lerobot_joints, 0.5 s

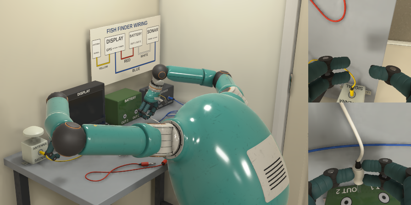R joints 84 77 -41 113 84 -87 -37, 531 -243 43, 23 12 -97, -4 99 11, 9, tips 0 -15 129, 12 11 130, -12 11 131. L joints 105 110 -68 122 108 -73 -51, 448 330 99, 19 -18 -96, 2 98 -18, 25, tips 0 21 130, 12 -21 131, -12 -20 130. Torso joints 358. Base. Camera -749 1293 869, 59 -73 -35, -78 -63 1
{"right_j1.pos": 83.8, "right_j2.pos": 77.3, "right_j3.pos": -41.3, "right_j4.pos": 113.3, "right_j5.pos": 83.9, "right_j6.pos": -87.3, "right_j7.pos": -36.9, "right_grip.pos": 7, "right_thumb_x.pos": 0.0, "right_thumb_y.pos": -15.2, "right_thumb_z.pos": 128.8, "right_index_x.pos": 11.5, "right_index_y.pos": 10.8, "right_index_z.pos": 130.2, "right_middle_x.pos": -11.5, "right_middle_y.pos": 11.2, "right_middle_z.pos": 130.6, "left_j1.pos": 105.1, "left_j2.pos": 109.5, "left_j3.pos": -67.8, "left_j4.pos": 122.4, "left_j5.pos": 108.4, "left_j6.pos": -72.9, "left_j7.pos": -51.2, "left_grip.pos": 20, "left_thumb_x.pos": 0.0, "left_thumb_y.pos": 21.4, "left_thumb_z.pos": 129.6, "left_index_x.pos": 11.5, "left_index_y.pos": -20.6, "left_index_z.pos": 130.8, "left_middle_x.pos": -11.5, "left_middle_y.pos": -20.1, "left_middle_z.pos": 130.4, "t1.pos": 358.1, "forward.pos": 0.0, "left.pos": 0.0, "turn_left.pos": 0.0}

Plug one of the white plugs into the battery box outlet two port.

{"right_j1.pos": 83.1, "right_j2.pos": 77.8, "right_j3.pos": -41.6, "right_j4.pos": 108.2, "right_j5.pos": 82.7, "right_j6.pos": -86.5, "right_j7.pos": -41.0, "right_grip.pos": 0, "right_thumb_x.pos": 0.0, "right_thumb_y.pos": -2.1, "right_thumb_z.pos": 120.1, "right_index_x.pos": 11.5, "right_index_y.pos": -0.7, "right_index_z.pos": 124.2, "right_middle_x.pos": -11.5, "right_middle_y.pos": -0.8, "right_middle_z.pos": 123.6, "left_j1.pos": 105.1, "left_j2.pos": 109.5, "left_j3.pos": -67.8, "left_j4.pos": 122.4, "left_j5.pos": 108.4, "left_j6.pos": -72.9, "left_j7.pos": -51.1, "left_grip.pos": 19, "left_thumb_x.pos": 0.0, "left_thumb_y.pos": 21.5, "left_thumb_z.pos": 129.7, "left_index_x.pos": 11.5, "left_index_y.pos": -21.0, "left_index_z.pos": 130.1, "left_middle_x.pos": -11.5, "left_middle_y.pos": -20.9, "left_middle_z.pos": 130.6, "t1.pos": 358.0, "forward.pos": -0.1, "left.pos": 0.0, "turn_left.pos": 0.0}
